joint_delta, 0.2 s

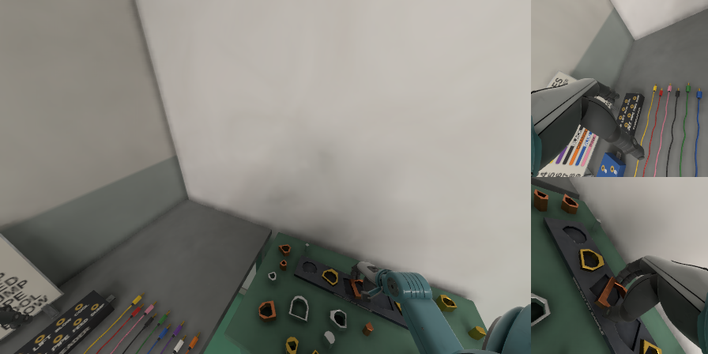R joints -22 10 35 114 22 -62 1, 280 -480 53, 1 1 -100, 88 -47 0, 52, tips 15 12 124, 24 80 125, 7 80 125. L joints 110 82 -122 129 51 -55 61, 409 341 257, 0 0 -100, -100 0 0, 96, tips 15 12 123, 21 -106 124, 4 -106 125. Torso joints 468. Base. Head -25 30. Camera 108 -38 690, 79 -36 -50, -42 -91 0

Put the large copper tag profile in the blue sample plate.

R536497460493398482614486t501522496i499489498m500489498 L500501500501499500500500 B500500500 E501501
